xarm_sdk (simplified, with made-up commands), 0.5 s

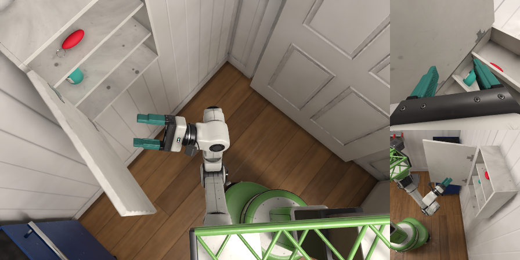R 535 -331 1466, 96 -8 27, -27 -60 75, 74. Camera 393 -108 2309, -1 -25 -97, -100 6 0
arm.set_servo_cartesian([534.8, -330.8, 1466.4, 70.0, -36.6, 97.4])
arm.set_gripper_position(668)

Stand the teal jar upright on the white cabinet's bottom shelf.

arm.set_servo_cartesian([603.6, -412.1, 1470.3, 61.8, -64.2, 90.1])
arm.set_gripper_position(664)
